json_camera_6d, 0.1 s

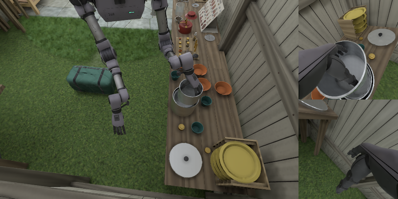R -192 189 1053, 1 51 86, 15 85 -51, 96, tips 15 -12 123, 26 105 124, 5 106 125, -16 106 122, -40 102 103. L 253 -52 971, -20 57 79, -80 -56 20, 96, tips 16 -1 126, 27 -117 117, 5 -119 118, -17 -118 115, -41 -108 99. Base. Camera 1867, -2 -51 -86
{"right": {"position": [-0.192, 0.189, 1.053], "rotation": [0.988, -0.136, 0.069, 0.153, 0.848, -0.508], "gripper": 0.096, "thumb": [0.015, -0.012, 0.123], "index": [0.026, 0.105, 0.124], "middle": [0.005, 0.106, 0.125], "ring": [-0.016, 0.106, 0.122], "little": [-0.040, 0.102, 0.103]}, "left": {"position": [0.253, -0.052, 0.971], "rotation": [-0.560, 0.597, -0.575, -0.804, -0.560, 0.202], "gripper": 0.096, "thumb": [0.016, -0.001, 0.126], "index": [0.027, -0.117, 0.117], "middle": [0.005, -0.119, 0.118], "ring": [-0.017, -0.118, 0.115], "little": [-0.041, -0.108, 0.099]}, "base": [0.000, 0.000, 0.000]}

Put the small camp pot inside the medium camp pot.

{"right": {"position": [-0.191, 0.190, 1.051], "rotation": [0.988, -0.137, 0.069, 0.152, 0.847, -0.510], "gripper": 0.096, "thumb": [0.015, -0.012, 0.123], "index": [0.026, 0.105, 0.124], "middle": [0.005, 0.106, 0.125], "ring": [-0.016, 0.106, 0.122], "little": [-0.040, 0.102, 0.103]}, "left": {"position": [0.254, -0.051, 0.969], "rotation": [-0.560, 0.597, -0.575, -0.804, -0.559, 0.204], "gripper": 0.096, "thumb": [0.027, 0.046, 0.101], "index": [0.027, -0.117, 0.117], "middle": [0.005, -0.129, 0.113], "ring": [-0.017, -0.118, 0.115], "little": [-0.045, -0.128, 0.077]}, "base": [-0.017, -0.004, 0.001]}
